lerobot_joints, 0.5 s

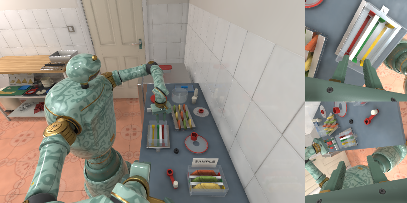R joints 106 65 -69 76 -95 130 -20, 483 -349 307, -3 71 -70, 0 -70 -71, 46. L joints 111 28 -97 104 -114 105 -21, 461 95 128, 0 1 -100, -89 -46 0, 32. Torso joints 295. Base. Camera 574 -596 790, -18 78 -59, 98 20 -4
{"right_j1.pos": 106.0, "right_j2.pos": 65.1, "right_j3.pos": -68.9, "right_j4.pos": 75.8, "right_j5.pos": -94.9, "right_j6.pos": 130.0, "right_j7.pos": -20.4, "right_grip.pos": 42, "left_j1.pos": 110.6, "left_j2.pos": 28.3, "left_j3.pos": -96.5, "left_j4.pos": 104.4, "left_j5.pos": -113.7, "left_j6.pos": 105.3, "left_j7.pos": -20.8, "left_grip.pos": 29, "t1.pos": 295.4, "forward.pos": 0.0, "left.pos": 0.0, "turn_left.pos": 0.0}

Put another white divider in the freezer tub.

{"right_j1.pos": 106.0, "right_j2.pos": 65.1, "right_j3.pos": -68.9, "right_j4.pos": 75.9, "right_j5.pos": -94.9, "right_j6.pos": 130.0, "right_j7.pos": -20.4, "right_grip.pos": 42, "left_j1.pos": 108.9, "left_j2.pos": 48.4, "left_j3.pos": -96.0, "left_j4.pos": 114.5, "left_j5.pos": -117.7, "left_j6.pos": 107.6, "left_j7.pos": 5.2, "left_grip.pos": 29, "t1.pos": 295.4, "forward.pos": 0.0, "left.pos": -0.1, "turn_left.pos": 0.0}
